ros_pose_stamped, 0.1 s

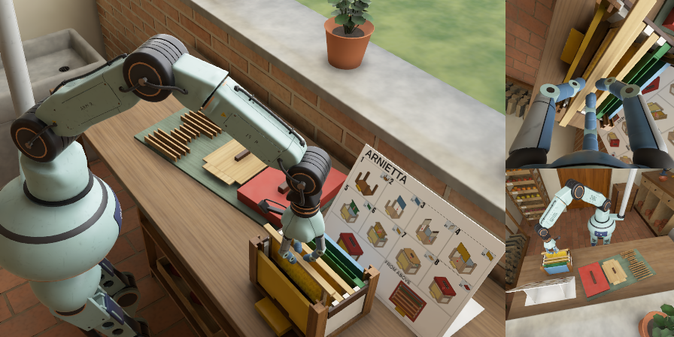R 450 -403 193, -2 1 -100, 97 25 -1, 18, tips 0 -16 148, 14 10 147, -14 10 147. Base. Camera 81 -1082 1131, 27 70 -66, 93 -36 0
pose: {position: {x: 0.4500, y: -0.4027, z: 0.1934}, orientation: {x: -0.611, y: -0.792, z: 0.001, w: 0.009}}
gripper: {position: 0.0179}
thumb: {thumb_x: 0.0000, thumb_y: -0.0162, thumb_z: 0.1478}
index: {index_x: 0.0144, index_y: 0.0099, index_z: 0.1470}
middle: {middle_x: -0.0138, middle_y: 0.0100, middle_z: 0.1467}
base: {forward: 0.0000, left: 0.0000, turn_left: 0.000}

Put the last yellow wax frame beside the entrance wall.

pose: {position: {x: 0.4501, y: -0.4026, z: 0.1684}, orientation: {x: -0.611, y: -0.792, z: -0.003, w: 0.010}}
gripper: {position: 0.0033}
thumb: {thumb_x: 0.0000, thumb_y: 0.0024, thumb_z: 0.1381}
index: {index_x: 0.0072, index_y: -0.0029, index_z: 0.1413}
middle: {middle_x: -0.0071, middle_y: -0.0019, middle_z: 0.1412}
base: {forward: 0.0000, left: 0.0001, turn_left: 0.000}
